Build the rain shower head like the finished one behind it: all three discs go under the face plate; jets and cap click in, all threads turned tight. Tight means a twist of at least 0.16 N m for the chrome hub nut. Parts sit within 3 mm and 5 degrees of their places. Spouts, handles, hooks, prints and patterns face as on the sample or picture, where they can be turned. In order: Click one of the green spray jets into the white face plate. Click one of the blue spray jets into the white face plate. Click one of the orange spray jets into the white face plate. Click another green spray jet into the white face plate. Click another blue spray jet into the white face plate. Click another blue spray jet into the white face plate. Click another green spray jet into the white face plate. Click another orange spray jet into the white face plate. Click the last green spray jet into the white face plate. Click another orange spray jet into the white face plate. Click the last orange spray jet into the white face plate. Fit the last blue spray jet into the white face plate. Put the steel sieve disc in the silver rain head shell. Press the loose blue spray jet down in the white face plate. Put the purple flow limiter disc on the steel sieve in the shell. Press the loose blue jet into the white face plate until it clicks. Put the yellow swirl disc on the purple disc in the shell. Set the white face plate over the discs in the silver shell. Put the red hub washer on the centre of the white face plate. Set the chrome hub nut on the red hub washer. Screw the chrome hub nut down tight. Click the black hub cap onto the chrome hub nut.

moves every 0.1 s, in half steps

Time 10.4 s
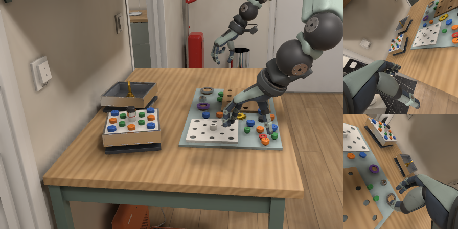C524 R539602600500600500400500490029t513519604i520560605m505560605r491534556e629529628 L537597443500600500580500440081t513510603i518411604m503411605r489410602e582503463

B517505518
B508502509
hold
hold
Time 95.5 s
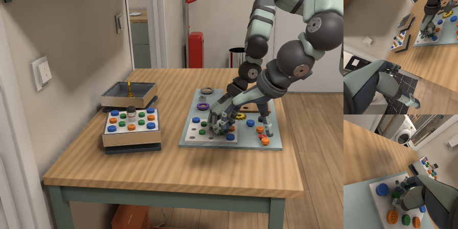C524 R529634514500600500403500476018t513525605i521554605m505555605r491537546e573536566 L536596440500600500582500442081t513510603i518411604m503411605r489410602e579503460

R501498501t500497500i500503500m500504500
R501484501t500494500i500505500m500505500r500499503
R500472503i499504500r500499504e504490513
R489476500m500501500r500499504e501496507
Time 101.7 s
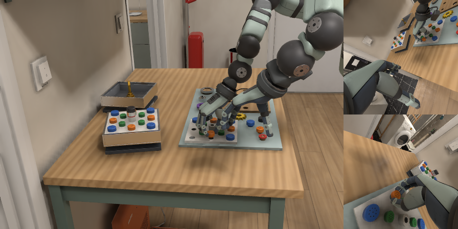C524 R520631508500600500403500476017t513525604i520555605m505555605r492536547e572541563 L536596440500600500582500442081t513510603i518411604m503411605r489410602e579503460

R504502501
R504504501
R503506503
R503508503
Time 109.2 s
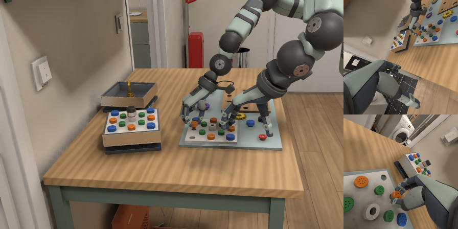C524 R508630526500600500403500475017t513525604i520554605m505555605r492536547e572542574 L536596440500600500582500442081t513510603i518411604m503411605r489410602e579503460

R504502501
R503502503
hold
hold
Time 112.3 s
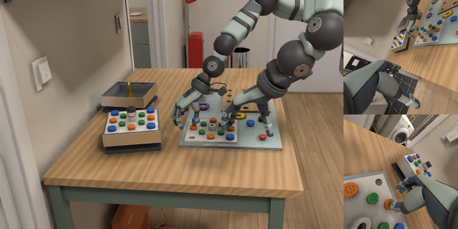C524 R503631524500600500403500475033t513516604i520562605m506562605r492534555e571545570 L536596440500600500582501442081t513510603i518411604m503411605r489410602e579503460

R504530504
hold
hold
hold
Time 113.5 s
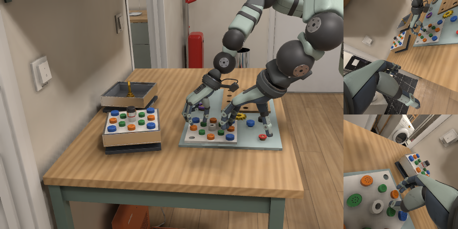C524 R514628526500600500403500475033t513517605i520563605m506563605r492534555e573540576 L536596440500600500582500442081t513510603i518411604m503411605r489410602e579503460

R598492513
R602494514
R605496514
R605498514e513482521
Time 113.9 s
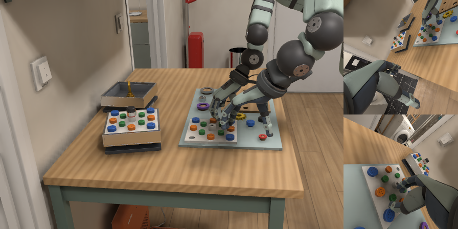C524 R536627528499600500403499475035t513515604i520563605m506563605r492534555e577533583 L536596440500600500582500442081t513510603i518411604m503411605r489410602e579503460

R596500511e509488511
R586502510e506490503
R569506510e501496496
R552510507e499500493
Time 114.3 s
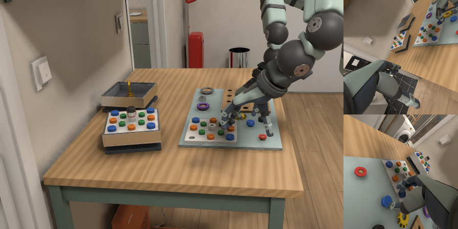C524 R553628530500600500403500475036t513515604i520563605m506563605r492534555e579531584 L536596440500600500582500442081t513510603i518411604m503411605r489410602e579503460

R530510504e496506493
R513508501e496508496
Re497506500
hold
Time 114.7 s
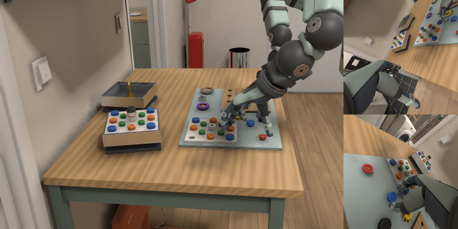C524 R555630530500600500403500475036t513515604i520564605m506563605r492534555e578532583 L536596440500600500582500442081t513510603i518411604m503411605r489410602e579503460

hold
hold
R501512501500502500500
R501522501t500502500i500499500m500498500
R501520501t500505500i500495500m500495500
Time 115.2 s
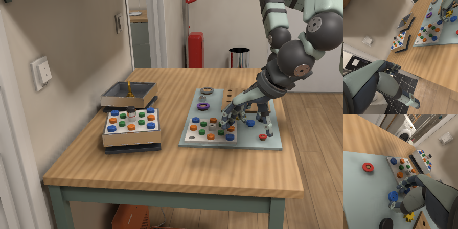C524 R555632531500600500403500476035t513515604i520563605m506563605r492534555e577534582 L536596440500600500582500442081t513510603i518411604m503411605r489410602e579503460

R501510501i500492500m500495500
Rt500504500i500495500m500495500
Rt500504500i500495500m500495500
Ri500496500m500496500
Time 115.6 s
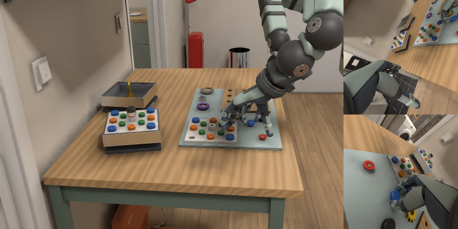C524 R555634531500600500403500476024t513520604i520557605m506556605r492534555e577535582 L536596440500600500582500442081t513510603i518411604m503411605r489410602e579503460

R503498500t500501500i500499500m500499500
R500490500t500505499i499498499m500498499r500500499
R494480497500502500500t501511497i499496498m499496498r500500497
R476476490500504500500t501513497i499495499m499495498
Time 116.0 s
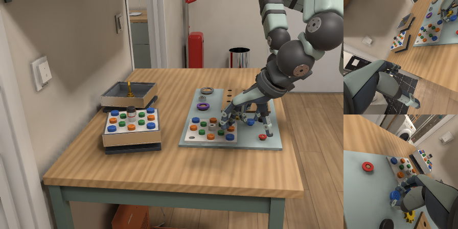C524 R554632531500600500403500476022t513521604i520556605m506555605r492534555e577533582 L536596440500600500582500442081t513510603i518411604m503411605r489410602e579503460

R453476482500506500500
R433480473500506500500t501512497i499493499m500494498r500500498
R417482468500506500500r500500498
R407486463500506500500r500500498e486518469
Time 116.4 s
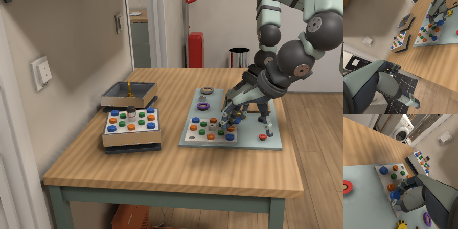C524 R540627525501600500402501481020t513522604i520556606m505555605r492534551e577532577 L536596440500600500582500442081t513510603i518411604m503411605r489410602e579503460

R405490462499506501500
R407494463499504501500r500500498
R411496465501504501500
R418498469501506501500
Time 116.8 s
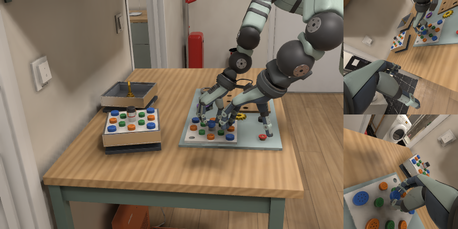C524 R521626518501600500401501484020t513522604i520555606m505555605r492534549e573537568 L536597440500600500582500442081t513510603i518411604m503411605r489410602e579503460

R431502473499506501500r500501499
R448508482499506501500
R463514489
R482516496t500512497r500501499
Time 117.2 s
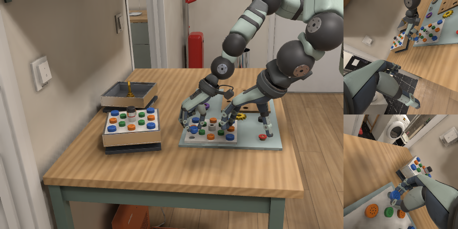C524 R507628512501600500401501488020t513522604i520555606m505555605r492535548e571544558 L536597440500600500582500442081t513510603i518411604m503411605r489410602e579503460

R497512500
R503508500
hold
R503502503
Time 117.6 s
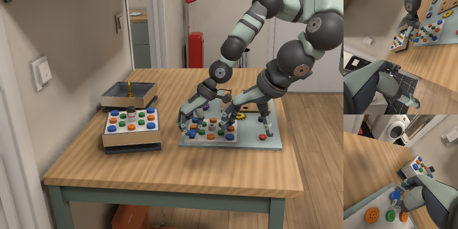C524 R506630511500600500401501488020t512522604i519555606m505555605r492536547e571545557 L536596440500600500582500442081t513510603i518411604m503411605r489410602e579503460

hold
hold
hold
R503500500
R501502499
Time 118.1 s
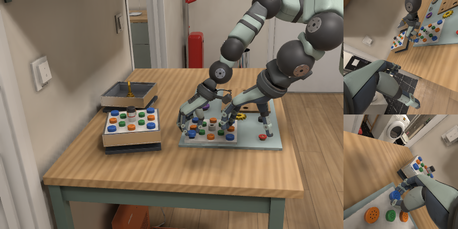C524 R506631511500600500401500488020t512522604i519555606m505555605r492536547e571546557 L536596440500600500582500442081t513510603i518411604m503411605r489410602e579503460

R500504500
R501506501
R503506503
R503506503
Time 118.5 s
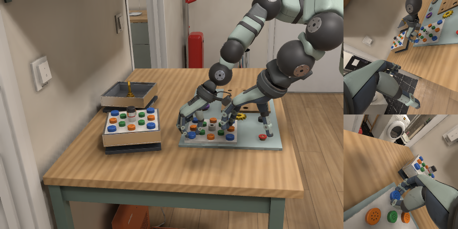C524 R505632511501600500401501488020t512522604i519555606m505555605r492536547e571547557 L536596440500600500582500442081t513510603i518411604m503411605r489410602e579503460

hold
hold
hold
R503500503t501506499i500497499m500497499
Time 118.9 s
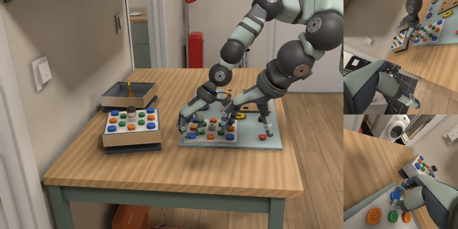C524 R505633511500600500401500488020t512522604i519555606m505555605r492536547e571547557 L536596440500600500582500442081t513510603i518411604m503411605r489410602e579503460

R503502503t500499500i500499500m500499500
Ri500501500m500501500
hold
Rt500500499i500501500m500501500
R503498500t500499500i500502500m500502500
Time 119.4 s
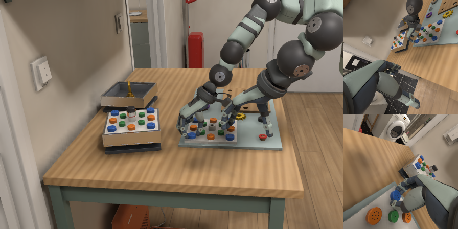C524 R505633511500600500401501488024t512520604i520557606m505557605r492536547e571547557 L536597440500600500582500442081t513510603i518411604m503411605r489410602e579503460

R504486501t500495500i500506500m500506500
R501474501t500494501i500507500m500507500r500499504
R487478501t501496500i500505500m500505500r500498505
R476490499r500498505
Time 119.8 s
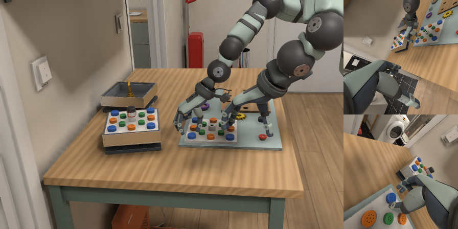C524 R503630511500600500401500488036t512515604i520564606m505563605r492534551e571546556 L536596440500600500582500442081t513510603i518411604m503411605r489410602e579503460

R476500499r500500504
R482508499r500500503
R492516500
R501518501
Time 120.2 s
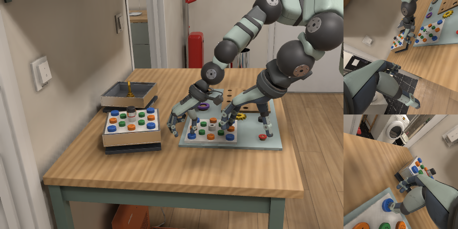C524 R499631511500600500401500488037t513514604i520564606m505563605r492534555e571549553 L536597440500600500582500442081t513510603i518411604m503411605r489410602e579503460

R506524503i500499500
R504530501t500501501
R504530501500500500500t500502501
hold
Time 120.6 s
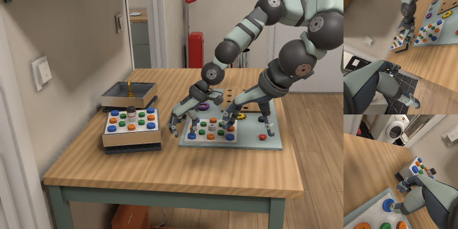C524 R500631510500600499401500489037t512514604i520563606m505563605r492534555e571550553 L537596440499600500582501442081t513510603i518411604m503411605r489410602e578503460

hold
Rt501503501
R506528503
R506512503t501504501
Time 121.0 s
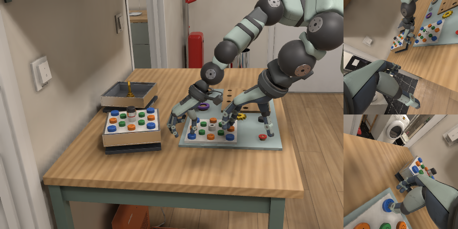C524 R500631510501600500401501489037t512514604i520563606m505563605r492534555e571550553 L537596440499600500582501442081t513510603i518411604m503411605r489410602e578504460

R507498507t502504501
R510492524e497490534
R514490545t501501500i500501500m500501500e499482552
R521488566500498503500t500496500i500505500m500504500
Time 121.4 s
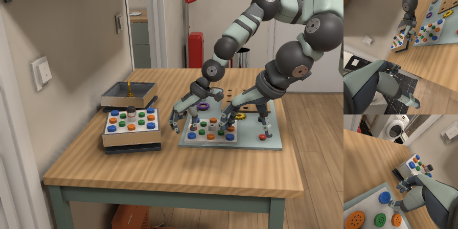C524 R501630517501600500401501488034t514517605i520564606m505564605r492534555e571547559 L536597440500600500582500442081t513510603i518411604m503411605r489410602e579504460

R526488579500496503500t499491500i500508500m500508500
R526492590499496501500t499488500i500510500m500510500
R524494595500496500500t499487500i500511500m500511500
R524496598500496500500t500490499
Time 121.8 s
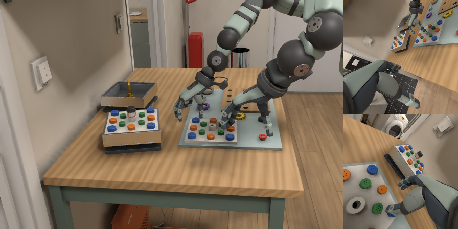C524 R506628537500600500401500485060t513504605i520576606m505576605r492534555e573541577 L536596440500600500582500442081t513510603i518411604m503411605r489410602e579503460

R528496599e527488586
R528496599500498500500e530496583
R527498600500496500500t500499500
R527498598
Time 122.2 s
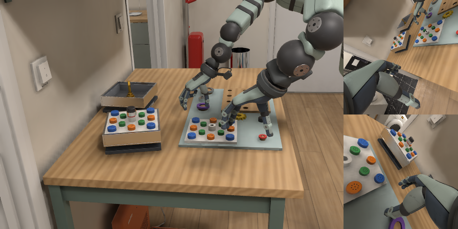C524 R512628558499600500401499483066t513500604i520578606m505578605r492534555e581538595 L536596440500600500582500442081t513510603i518411604m503411605r489410602e579503460

R527498598499496499500
R527498598
R527500598501496499500
R524500598
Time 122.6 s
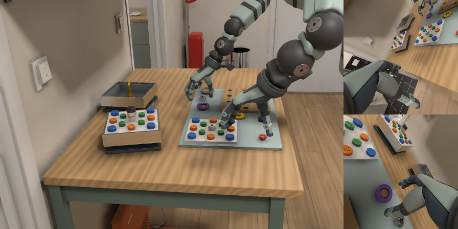C524 R517628580500600500402500480066t513500605i520578606m505578605r492534555e591537610 L536596441500600500582500442081t513510603i518411604m503411605r489410602e579503460

R526498599500496500500
R527500598e550516552
R527502595500498500500e547514544
R524502589500496500500e538512532
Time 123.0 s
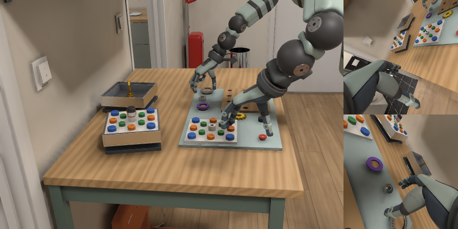C524 R523628601500600500402500478066t513500605i520578606m505578605r492534555e602539621 L536596441500600500582500442081t513510603i518411604m503411605r489410602e579503460

R520502576e531512525
R517504559500498500500
R514506548
R509506525
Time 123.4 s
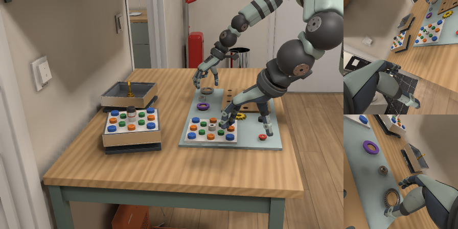C524 R526630613500600500403500476066t513500605i520578606m505578605r492534555e608541625 L536596441500600500582500442081t513510603i518411604m503411605r489410602e579503460

R504506507
hold
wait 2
R501498499
R501500499
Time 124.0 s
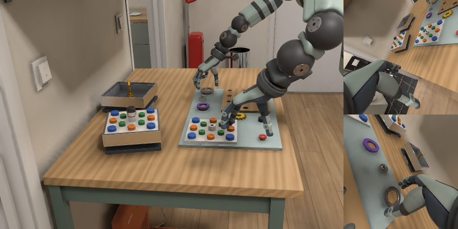C524 R526631614500600500403500476066t513500605i520578606m505578605r492534555e608542625 L536596441500600500582500442081t513510603i518411604m503411605r489410602e579503460

R501510499
R503520500t500501500m500498500
R503518500t500504500i500497500m500495500
R501508499501498501500t500508500i500493500m500492500
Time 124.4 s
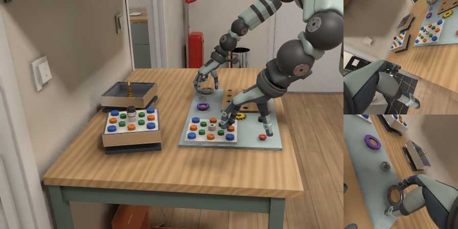C524 R526634614500600500403500476061t513502605i520577606m505575605r492534555e607543625 L536596441500600500582500442081t513510603i518411604m503411605r489410602e579503460

R501502499t500510500i500491500m500495500
R504500499500500500500t500504500i500492500m500495500
Rt500499500i500502500m500495500
Rt500503500i500501500m500498500
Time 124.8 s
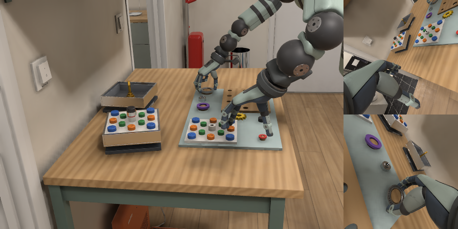C524 R526634614500600500403500476052t513506605i520571606m505571606r492534555e607544625 L536596441500600500582500442081t513510603i518411604m503411605r489410602e579503460

Rt500509499i500498499m500496499r500501498
Rt501514499i500495500m500494499r500500497
R501488499500498500500t500512499
R499474499500494500500t500513499i499493500m500491499r500500498
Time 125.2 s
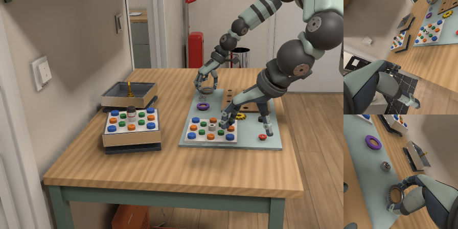C524 R526633614500600500403500475050t513509604i520571606m505571605r492534552e607543625 L536596441500600500582500442081t513510603i518411604m503411605r489410602e579503460

R492458500500490500500r500500498
R484444501500488500500r500500498
R477430500500488500500r500500498
R470416501500488500500
